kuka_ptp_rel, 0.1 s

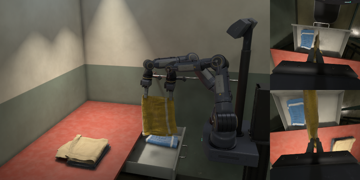R joints -4 44 26 61 -33 82 29, 582 -90 1137, 7 10 -99, -1 99 10, 8. L joints -79 52 -63 82 33 78 16, 403 -86 1137, 0 -10 -99, 0 99 -10, 7. Torso joints 582. Base. Camera 159 1613 1768, 27 -91 -32, -96 -28 -2

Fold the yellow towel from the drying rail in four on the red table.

R: PTP_REL {A1 -0.02, A2 0.08, A3 -0.01, A4 -0.10, A5 -0.01, A6 0.04, A7 -0.02}
R: GRIP(4.9)
L: PTP_REL {A1 0.07, A2 0.02, A3 0.02, A4 -0.05, A5 0.01, A6 0.01, A7 -0.03}
L: GRIP(6.9)
SET_base({forward -6.9, left 3.4, turn_left -0.02})
